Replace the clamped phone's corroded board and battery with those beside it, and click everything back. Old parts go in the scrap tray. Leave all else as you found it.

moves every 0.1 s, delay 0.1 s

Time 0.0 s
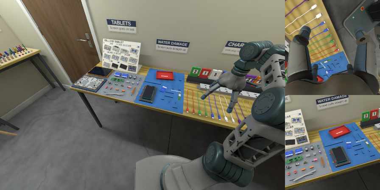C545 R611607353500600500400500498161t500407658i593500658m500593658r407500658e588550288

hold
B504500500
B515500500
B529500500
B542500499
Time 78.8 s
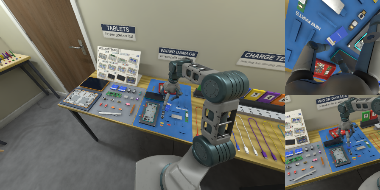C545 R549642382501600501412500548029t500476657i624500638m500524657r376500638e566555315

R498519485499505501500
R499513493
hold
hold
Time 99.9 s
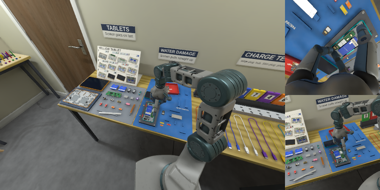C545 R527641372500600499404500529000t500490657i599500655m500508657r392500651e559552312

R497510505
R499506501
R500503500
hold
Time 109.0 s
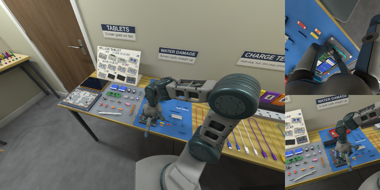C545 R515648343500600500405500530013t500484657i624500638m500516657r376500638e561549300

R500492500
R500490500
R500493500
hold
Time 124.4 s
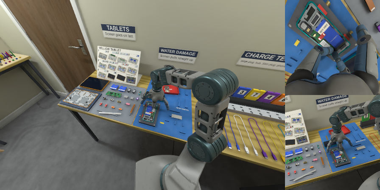C545 R523648370500600500530500595001t500491658i599500655m500511657r401500655e557553314

Rt500493500i523500484m500505500r481500488
Rt500493501i516500488m500506500r486500490
Rt500496501i510500492r490500492
hold
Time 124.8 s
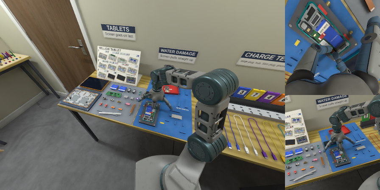C545 R523647370500600500530500595011t500484657i621500641m500515657r381500643e557553314

Ri502500498
R500499500m500501501
R500497500
R500494500
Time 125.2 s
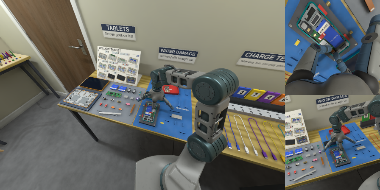C545 R523647370500600500530500595014t500484657i624500638m500517657r376500638e557553314

R500491500m500499500
R500491500
hold
hold
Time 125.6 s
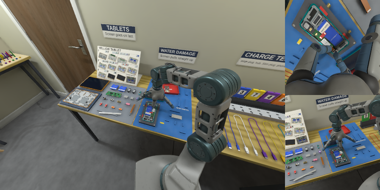C545 R523644370500600500530500595013t500484657i624500638m500516658r376500638e557552313

hold
R502495497500494500500t500498500m500502500
R503491492500487500500
R506490483500476500500
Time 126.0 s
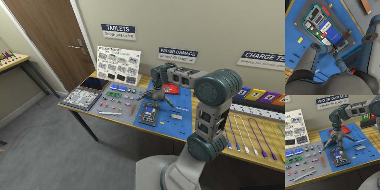C545 R524642370500600500524500597015t500483657i624500638m500517658r376500638e558552312

R508493476500465500500
R511495470500456500500
R512498466500450500500
R512503465500447500500
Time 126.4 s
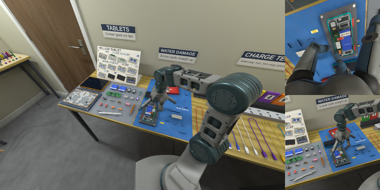C545 R527640359500600500470500595017t500482657i624500638m500518658r376500638e563550303

R512507465499447500500
R511511468499452500500
R510514473499459500500
R507517481500471500500
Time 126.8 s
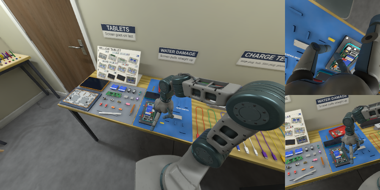C545 R532643345500600500414499550017t500482657i624500638m500518658r376500638e570549292

R504519488500482500500
R502517495500492499500
R501512499
R500508500500500500500
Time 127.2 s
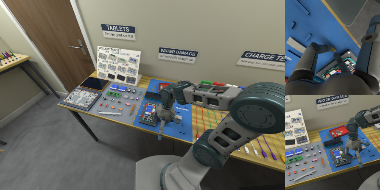C545 R534650340500600500404500529017t500482657i624500638m500518658r376500638e572549290

R500505500
R500503500
hold
hold
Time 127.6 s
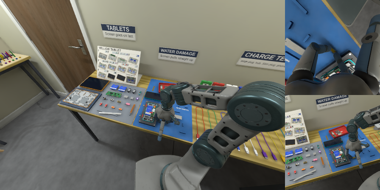C545 R534652340500600500404500529017t500482657i624500638m500518658r376500638e571549292

hold
Rt500505500m500495500
hold
Rt500505500m500495500
Rt500505500m500495500
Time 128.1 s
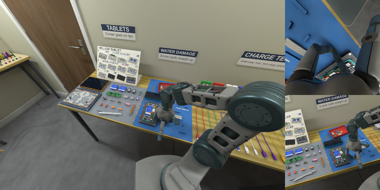C545 R534652340500600500404500529009t500486657i624500638m500514658r376500638e571549292

Rt500502499m500497499
Rt500505496i498500502m500491495r503500503
Rt500509494i494500505m500486491r507500506
Rt500510494i493500506m500485491
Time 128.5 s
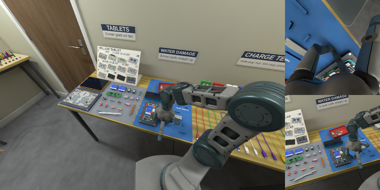C545 R534652340500600500404500529009t500486657i623500639m500513658r377500640e571549291

Ri493500506r507500505
Ri493500505r507500505
R500500500i493500505r507500505
R500498500i493500505r507500505
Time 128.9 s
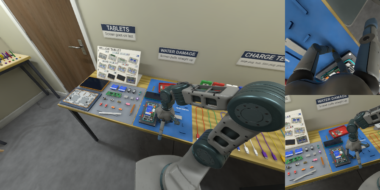C545 R534652340500600500404500529009t500486657i615500646m500513658r386500646e571549291

R500495500i493500505r507500505
R500492500i493500505r507500504
R499488501500503500500r507500504
R497484502500508500500
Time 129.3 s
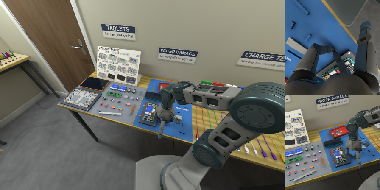C545 R534650340500600500404500529009t500486657i607500652m500514658r394500652e572549290

R493482504500518500500i501500499r506500503
R489484507499530500500
R485487510500540500500
R482491511500548500500i498500501r503500501
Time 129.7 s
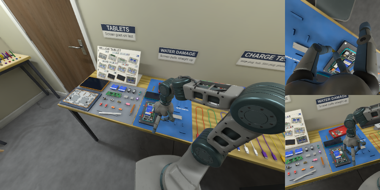C545 R530643342500600500419500559009t500486657i606500652m500514658r400500655e572549290

R481495511500552500500
R481498512500553500500i496500502
R482501511500550500500
R484504510500545500500i497500502
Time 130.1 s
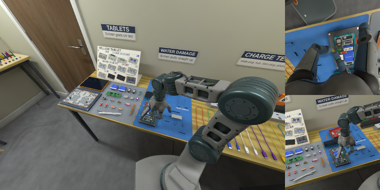C545 R522641347500600500482500598009t500486657i604500653m500514658r403500656e567549296

R488507508500536500500i497500502
R492509505501524500500
R496510502501513500500i500500499
R498509501e499504503
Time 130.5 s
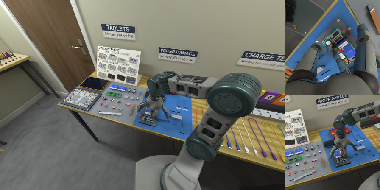C545 R518644350501600500528500596009t500486657i601500655m500514658r403500656e562549301

R500506501500501501500i501500499
R501503499i496500502
hold
R500500500
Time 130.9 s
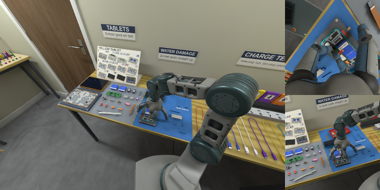C545 R517646350500600500530500595009t500486657i600500655m500514658r403500656e561550302

hold
hold
hold
R499501499
hold
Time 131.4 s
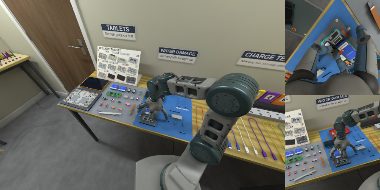C545 R517646350500600500530500595009t500486657i597500656m500514658r403500656e561550302

R500502500
R500503500
R500504500
R500506500
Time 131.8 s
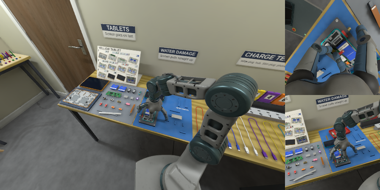C545 R517647350500600500530500595009t500486657i597500656m500514658r403500656e561550302

R500508500
R500511500
R500514499
hold
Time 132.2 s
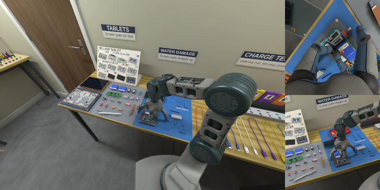C545 R517648351499600501530499595009t500486657i597500656m500514657r403500656e560550303

R500513500499499499500
R500508500
R500503499
R500501499
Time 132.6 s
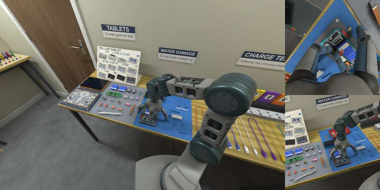C545 R517648350500600500529500596009t500486656i597500656m500514657r403500656e561550303

R500499500
hold
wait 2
Rt500507497i507500496m500488494r493500497
R499499499t500502499i515500491m500496498r482500490
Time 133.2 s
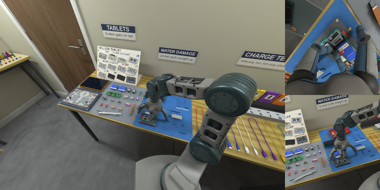C545 R517648350500600500529500596009t500486657i597500656m500514657r403500656e561550302

Rt500498500i525500483m500501500r479500487
Rt500497501i518500488m500502500r483500488
R500497500t500497501i514500489r487500490
R500495500i506500495
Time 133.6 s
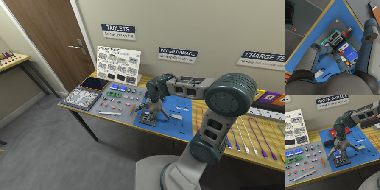C545 R517647350500600500529500596011t500485657i618500643m500515658r384500645e561550302

R500492500
R500490500
hold
hold
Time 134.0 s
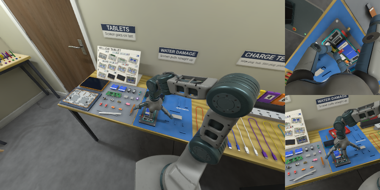C545 R517644350500600500529500596014t500484658i624500638m500516657r376500638e562550301

R500500500
hold
R501499500t500498500m500502500
R505495500
R511490501m500502500
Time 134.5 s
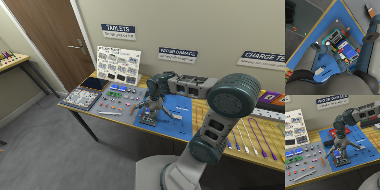C545 R518643350500600500529500596015t500483658i624500638m500517657r376500638e562550301

R522489502
R532491502
R541494502
R546497502
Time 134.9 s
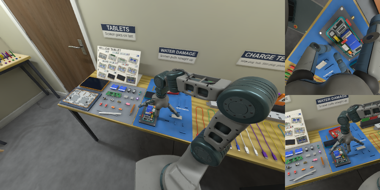C545 R528639351500600500529500596018t500482658i624500638m500518657r376500638e567549297

R548502502
R547506503
R543510502
R536513502500499500500
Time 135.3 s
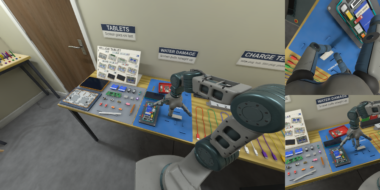C545 R548640352500600500529500596018t500482658i624500638m500518657r376500638e573549290

R526517501
R516519501
R507516501
R502512500
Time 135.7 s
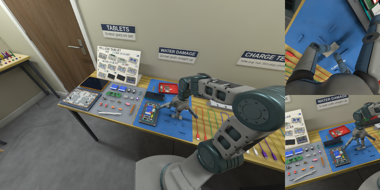C545 R558648352500600500528501596018t500482658i624500638m500518657r376500638e575549290

R500508500
R499505500
hold
R500501500
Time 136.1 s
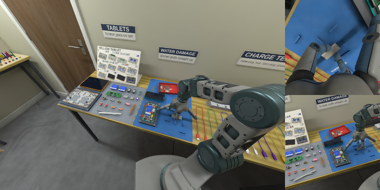C545 R558651352500600500528500596018t500482658i624500638m500518657r376500638e574549292

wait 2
Rt500505500m500495500
hold
Rt500506500m500495500
Rt500506499m500494499
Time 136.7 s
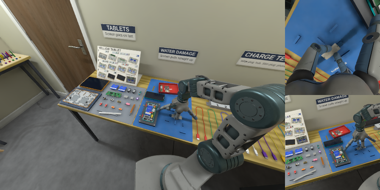C545 R558651352500600500528500596013t500484658i624500638m500516658r376500638e574549292

Rt500506500m500494500
Rt500503498m500497498
Rt500506496i497500503m500491495r502500502
Rt500510494i493500506m500485491r506500505
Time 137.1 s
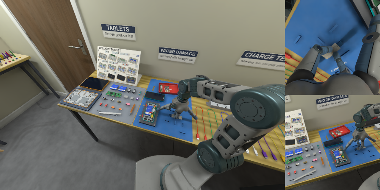C545 R558650352500600500528500596008t500487659i624500638m500514659r376500638e575549292

Rt500511494m500484491r507500506
Ri493500505r507500506
Ri493500505r507500505
R500500500i493500505r507500505
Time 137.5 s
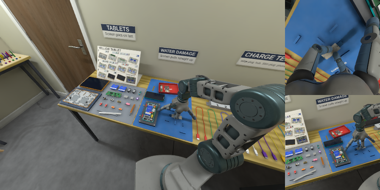C545 R558650352500600500528500596008t500487658i617500644m500514658r382500644e575549292

R500498500i493500505r507500505
R500494500i493500505r507500505
R499490500i493500504r507500505
R494485501i493500504
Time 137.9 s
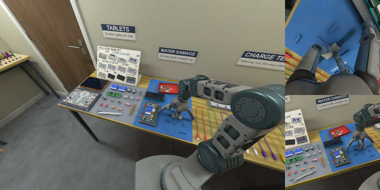C545 R558649352500600500528500596008t500487658i609500650m500514658r390500650e575549291

R487481502i494500503r502500501
R475480503i494500503r498500499
R463483504i494500503
R453488505500501500500r500500499
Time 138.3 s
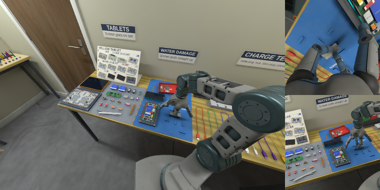C545 R552642353500600500528500596008t500487658i602500654m500514658r394500652e574549290

R448492505r499500499
R446497506
R446501506r504500502
R450505505500500500500
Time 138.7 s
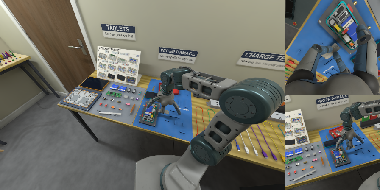C545 R534638355500600500529500596008t500487658i598500656m500514658r393500651e567549297

R458508504
R470512503r505500502
R482513502e489506511
R492512501r505500502
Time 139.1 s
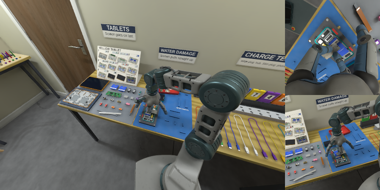C545 R513642357501600500529500596008t500487658i598500656m500514658r398500654e557550306

R499509500
hold
R500501500
hold
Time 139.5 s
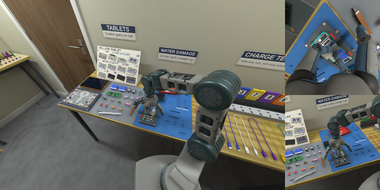C545 R511645357500600500529500596008t500487658i598500656m500514658r402500655e555551308

hold
R500500500500501500500
R501501499
R500502499
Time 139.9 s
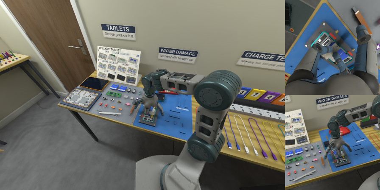C545 R511646357500600500530500595008t500487658i598500656m500514658r402500655e555551308

R500502500
R500504500
R500507500
R500509500
